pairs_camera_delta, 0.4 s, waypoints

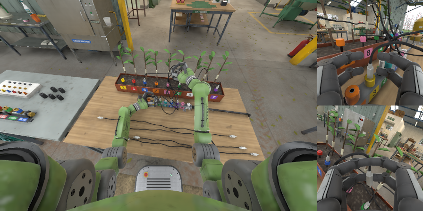R 114 -248 694, -42 -68 60, 80 -59 -10, 0, tips 18 -5 128, 18 4 129, -18 10 127, -18 -13 129. L -24 -69 817, 81 -48 33, 58 66 -47, 24, tips 18 20 131, 18 -20 131, -18 -21 130, -18 21 130. Base. Head 0 55. Camera 1520, 0 -57 -82

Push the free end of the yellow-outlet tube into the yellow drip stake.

R: position x=+0 y=+0 z=+0 thumb thumb_x=+0 thumb_y=+22 thumb_z=-19 index index_x=+0 index_y=-33 index_z=-34 middle middle_x=+0 middle_y=-33 middle_z=-27 ring ring_x=+0 ring_y=+35 ring_z=-30 | L: position x=-35 y=-1 z=-49 rotation rx=+0.2 ry=+0.3 rz=+0.0 grip=-1 thumb thumb_x=+0 thumb_y=+0 thumb_z=+0 index index_x=+0 index_y=+0 index_z=+0 middle middle_x=+0 middle_y=+0 middle_z=+0 ring ring_x=+0 ring_y=+0 ring_z=+0 | base forward=+0 left=+0 turn_left=+0.0
